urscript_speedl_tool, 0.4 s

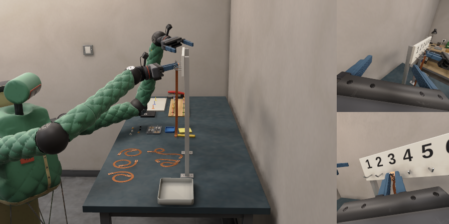R 26 295 1760, 95 -17 26, 26 0 -97, 13. L 74 242 2022, 62 15 -77, -78 19 -59, 110. Camera 790, 0 28 96, 100 2 0

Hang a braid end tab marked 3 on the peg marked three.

speedl(in_tool([0.000, 0.000, 0.000, 0.00, 0.00, 0.00]), a=5) # right
rq_move(199) # right
speedl(in_tool([0.000, 0.000, 0.000, 0.00, 0.00, 0.00]), a=5) # left
rq_move(0) # left
